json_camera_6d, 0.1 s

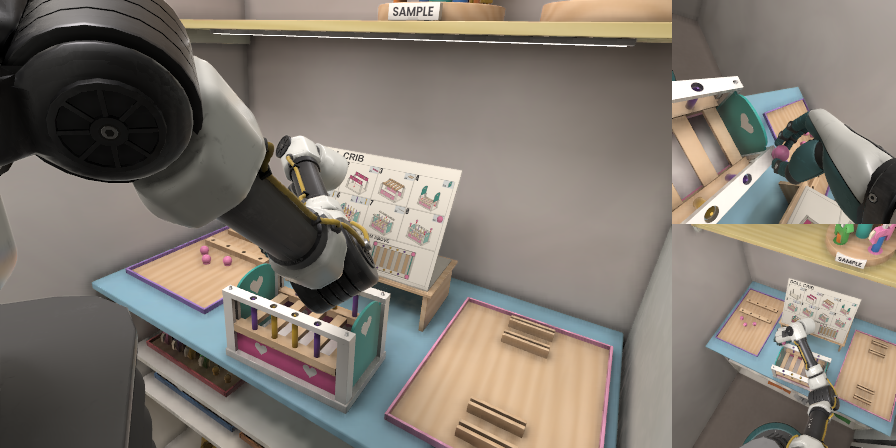R -131 55 905, -2 82 57, -100 -6 5, 18, tips 15 28 124, 24 60 126, 6 63 125, -10 43 56, -22 42 51. Base. Camera 601, 3 -92 -40
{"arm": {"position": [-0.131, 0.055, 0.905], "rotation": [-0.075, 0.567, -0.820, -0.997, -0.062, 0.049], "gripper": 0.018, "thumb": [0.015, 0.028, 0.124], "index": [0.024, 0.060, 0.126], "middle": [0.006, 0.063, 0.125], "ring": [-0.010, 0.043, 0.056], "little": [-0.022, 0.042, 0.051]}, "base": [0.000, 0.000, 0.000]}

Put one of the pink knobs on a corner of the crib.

{"arm": {"position": [-0.131, 0.059, 0.907], "rotation": [-0.075, 0.567, -0.820, -0.997, -0.061, 0.049], "gripper": 0.003, "thumb": [0.016, 0.039, 0.122], "index": [0.023, 0.054, 0.124], "middle": [0.006, 0.058, 0.123], "ring": [-0.010, 0.043, 0.056], "little": [-0.021, 0.041, 0.051]}, "base": [0.000, 0.000, 0.000]}
